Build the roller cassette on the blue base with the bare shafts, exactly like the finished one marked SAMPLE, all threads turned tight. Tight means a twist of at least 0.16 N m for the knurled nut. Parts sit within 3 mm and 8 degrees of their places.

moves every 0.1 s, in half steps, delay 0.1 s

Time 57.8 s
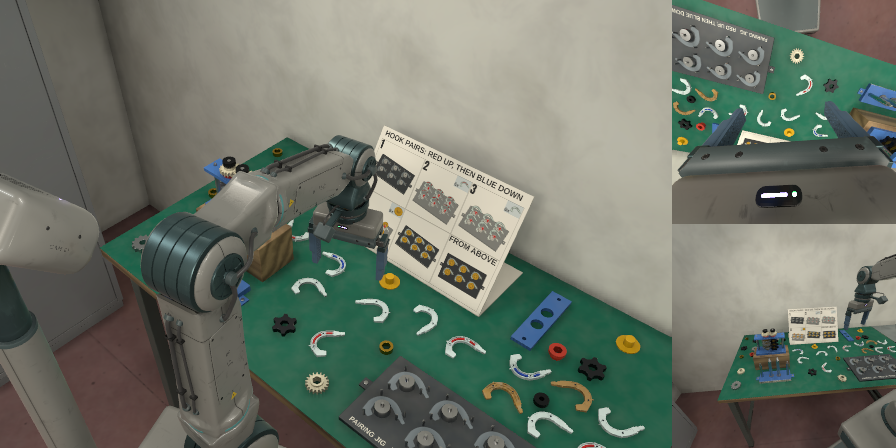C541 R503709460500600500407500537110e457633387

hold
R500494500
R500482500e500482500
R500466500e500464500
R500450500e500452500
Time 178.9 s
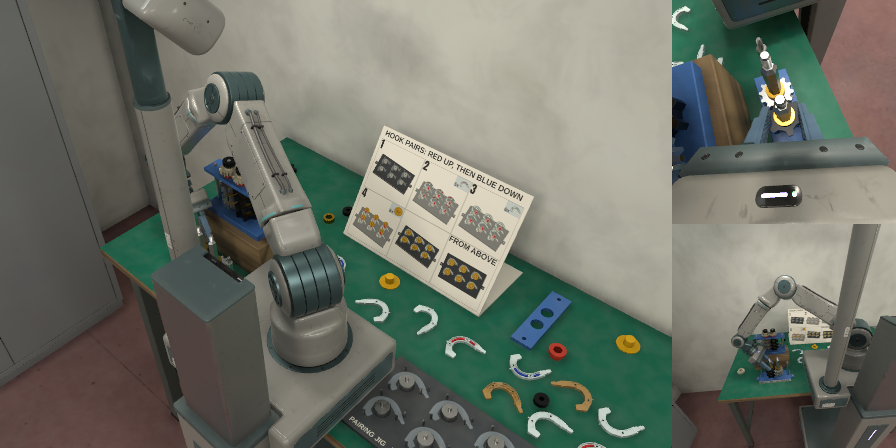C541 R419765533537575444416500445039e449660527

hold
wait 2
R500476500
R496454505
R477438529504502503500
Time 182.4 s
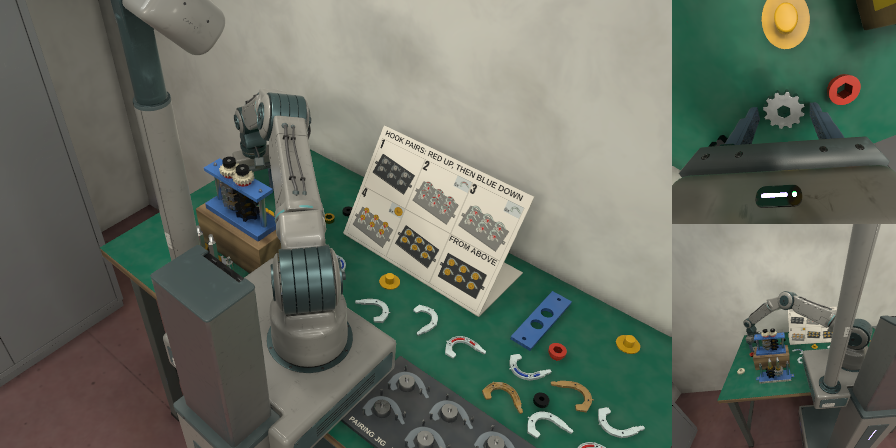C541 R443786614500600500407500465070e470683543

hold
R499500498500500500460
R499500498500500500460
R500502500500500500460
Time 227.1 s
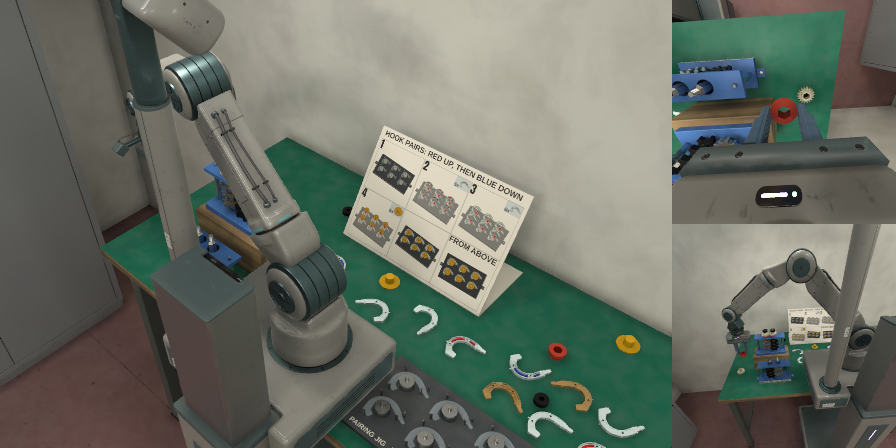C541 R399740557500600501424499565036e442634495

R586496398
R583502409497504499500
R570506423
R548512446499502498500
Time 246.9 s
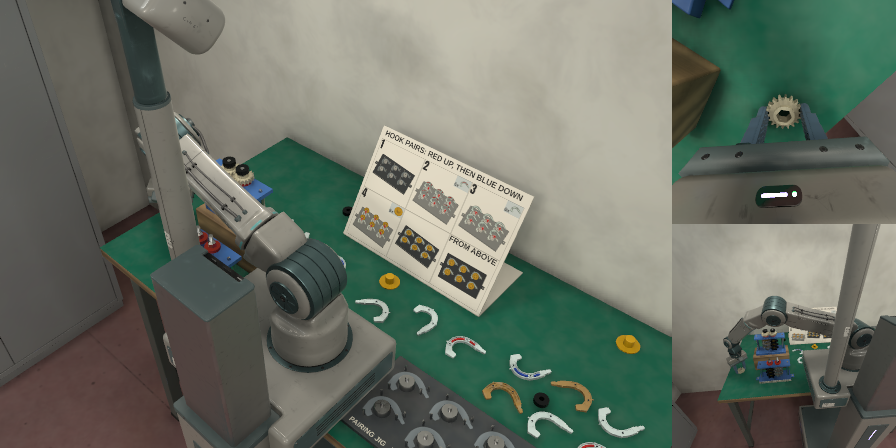C541 R392784581500600500400500501043e418676513

R519392464
R525384454500498500500
R531388444
R536394437500496500500
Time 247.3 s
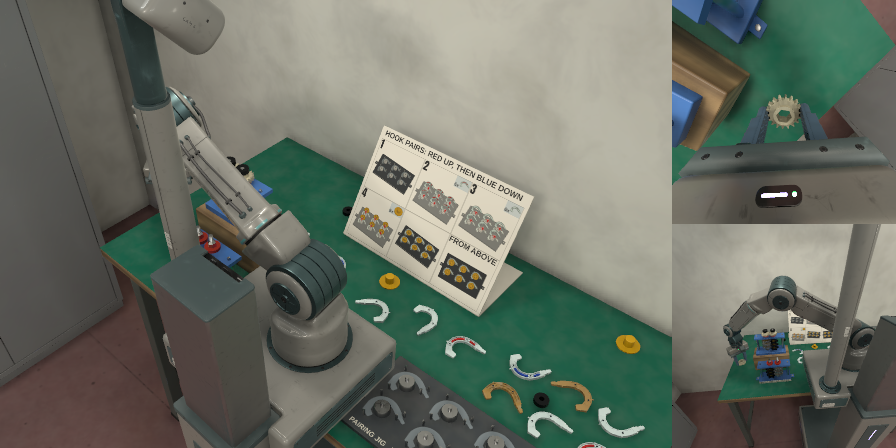C541 R396760572499600501400499500043e423654502

R543406424
R549422411499496498500
R554442400497496499500
R560464392497496499500e552430424
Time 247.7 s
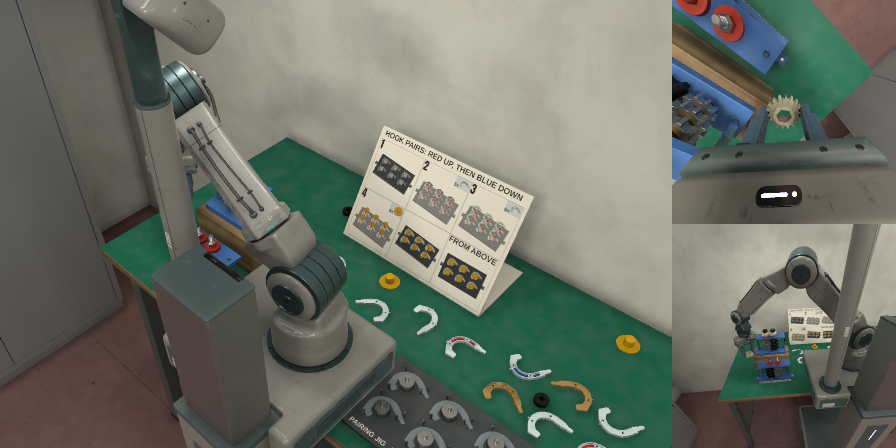C541 R404745558499600501400499498043e430639492

R559484395499496498500
R554498402499496498500
R542508422
R528516451499498498500
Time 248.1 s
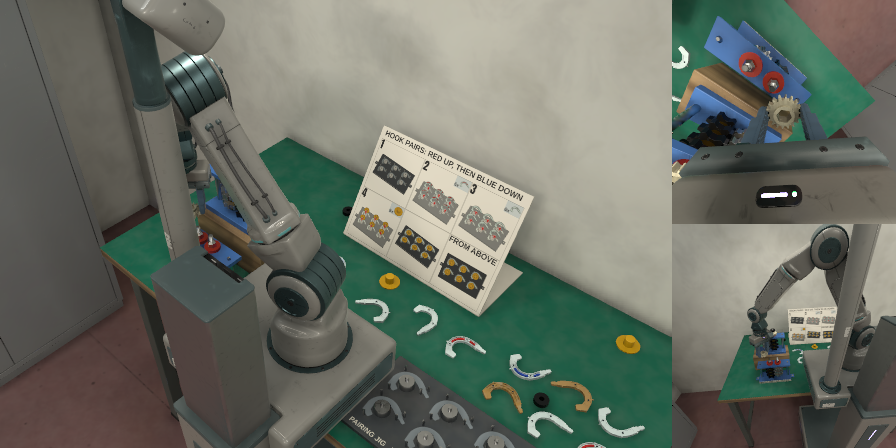C541 R415742538499600500400499495043e441627478

R514518476
R504512491
hold
R502500499
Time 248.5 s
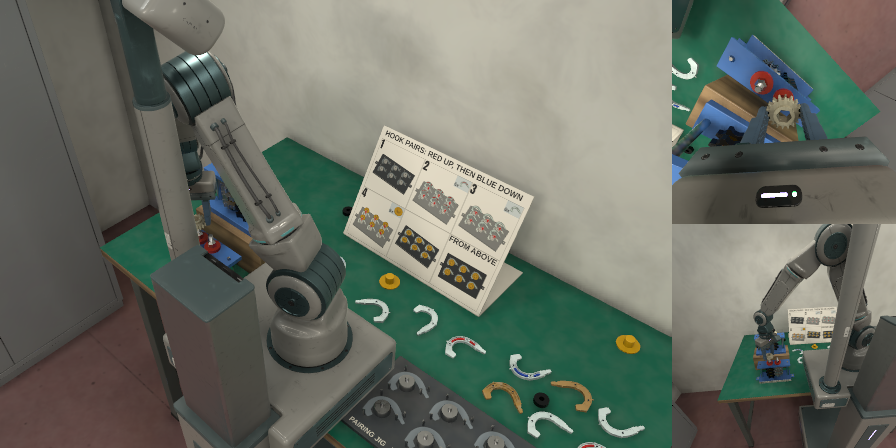C541 R418745534500600500400500495043e443625475

hold
R500502500
R501512502498500501500
R501526502
R501536502498500501500
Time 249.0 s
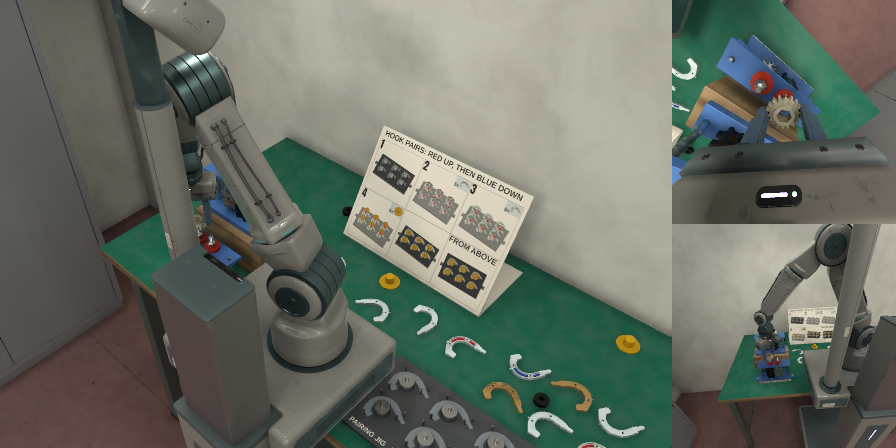C541 R418747534500600500400500495043e442626477

R500538500
R502532499
R500526500
R500516500
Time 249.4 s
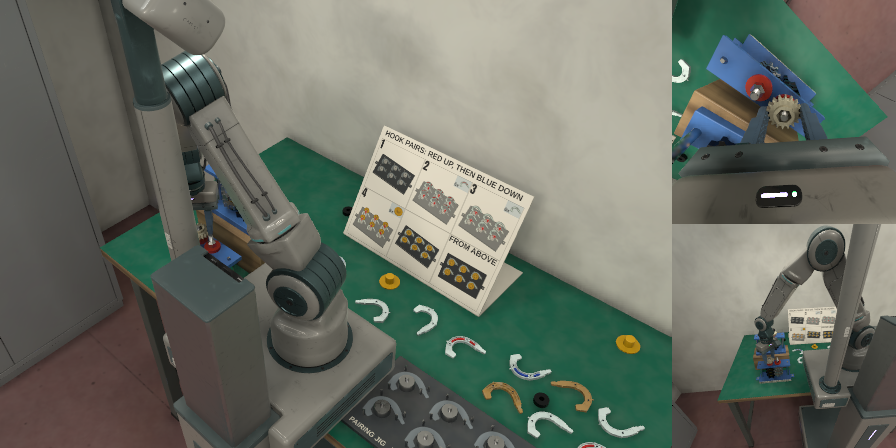C541 R418753534500600499400500495043e440628480

hold
hold
hold
R500500500500500500510
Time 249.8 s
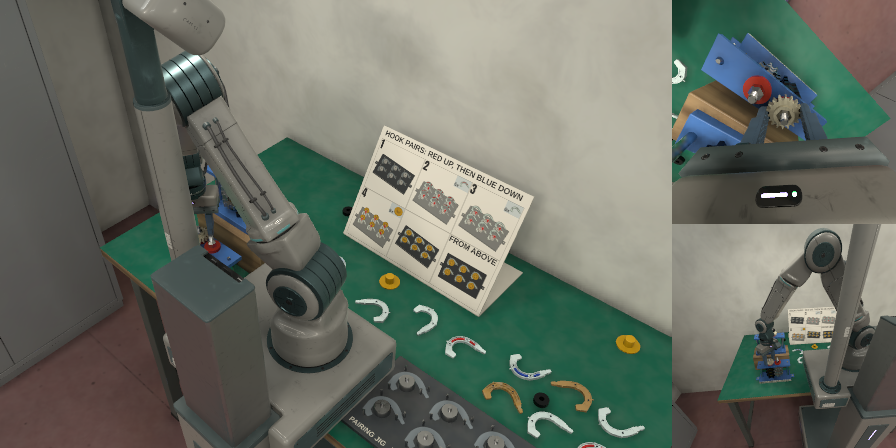C541 R418755534500600499400499495043e439629481

R500500500500500500509
hold
hold
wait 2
R502474499
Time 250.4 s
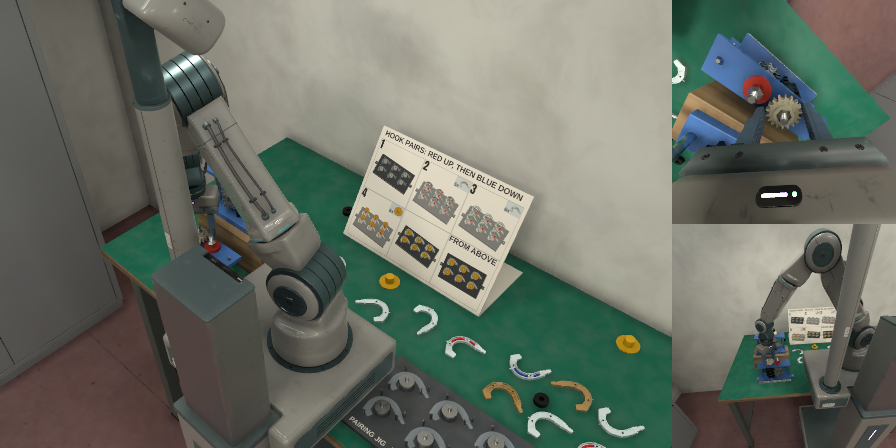C541 R418755534500600499400499495052e439629481

R506448499
R530422488496496500500e549464464
R558416477488494500507
R590426464481492499500
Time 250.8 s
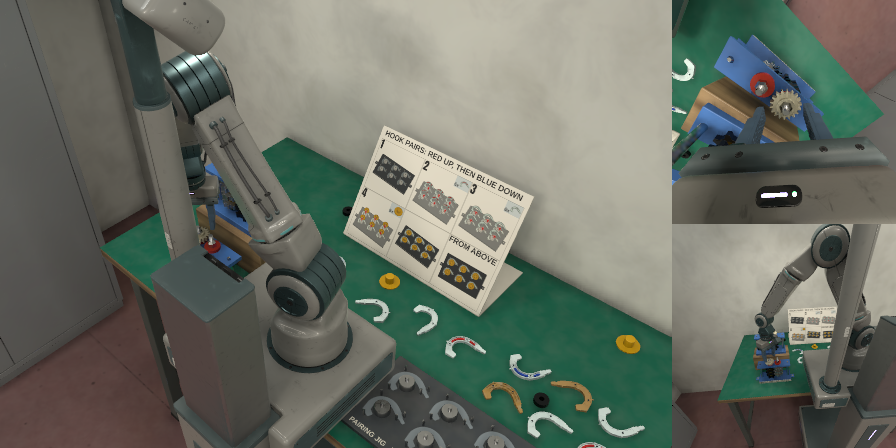C541 R420747533500600498400499494052e444625477

R615446455477490496500
R628468450475490496500
R631482449475490496500
R632500450472488495500
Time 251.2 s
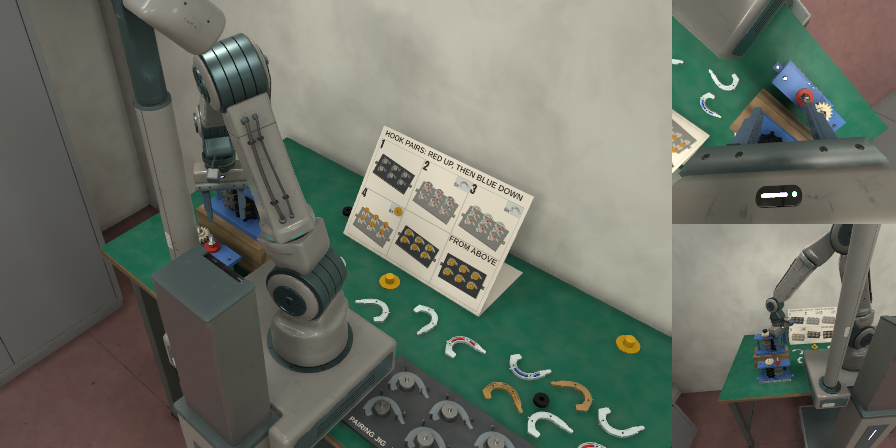C541 R440735525501599485401499488059e461618472

R634514449474488494500e520498512
R631530451474488494500e499506528
R625542450476490493500e487514543
R624552452476490493500e478524564
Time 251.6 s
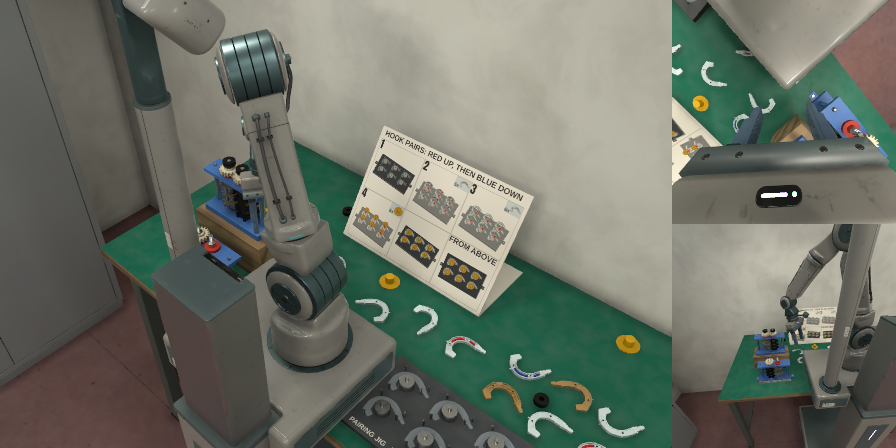C541 R469738514506594466402499479059e466617476

R623556453476490493500
R623558453477488492500
R624558455477488492500
R624558455477488492500
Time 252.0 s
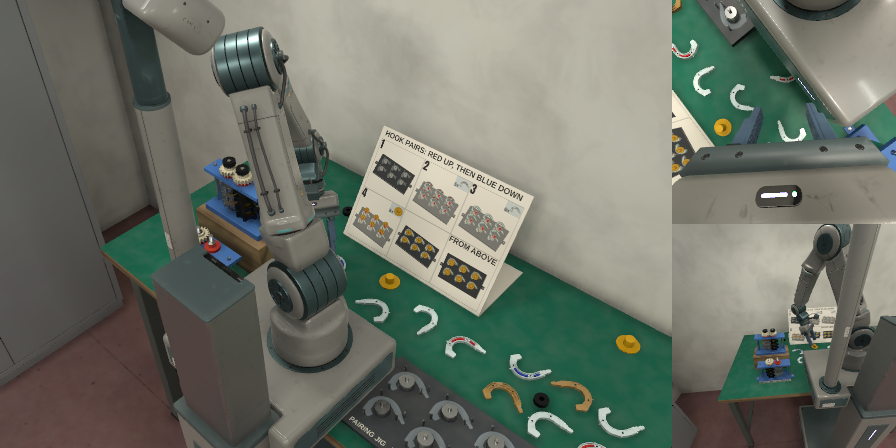C541 R490747506512588454403499474059e463622488

R622558456479490491500e502570615
R612554459481490490500
R599546464482490492500
R574534473487492493500
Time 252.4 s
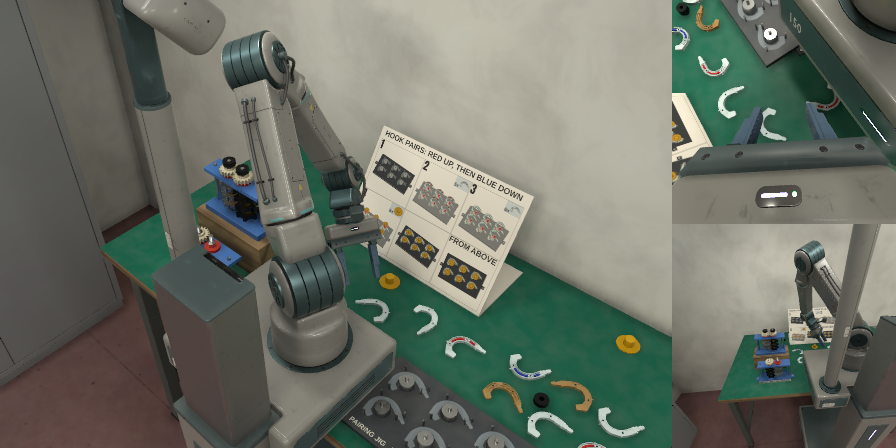C541 R516759496520578441406500467059e465638515

R551524481491496496500
R526512490
R510506497499498498500
hold
